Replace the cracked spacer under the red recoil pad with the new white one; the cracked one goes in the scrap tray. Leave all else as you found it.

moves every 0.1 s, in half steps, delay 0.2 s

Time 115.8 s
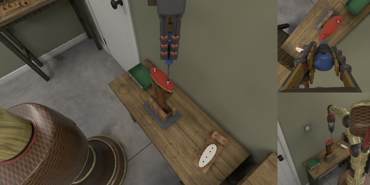C558 R511578331500600500524500597030e411486301

R500496500500616500500
R498496500500616500500
R496496499502616500500
R496496499502616500500
R498496498502616500500
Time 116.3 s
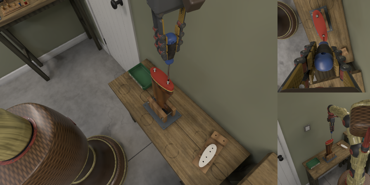C558 R511578331500600500596500526030e412487301

R498496498502616502500
R498496498502616502500
R498496498500616500500
R498496498500616500500
R496496499502616500500
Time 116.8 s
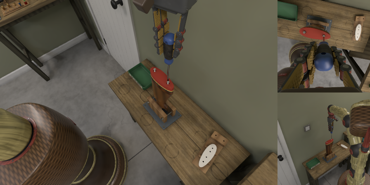C558 R511578331500600500562500421030e412487301

R495496497502616500500
R495496497502618500500
R496496499502618500500
R496496499502616502500
R494496499500616502500
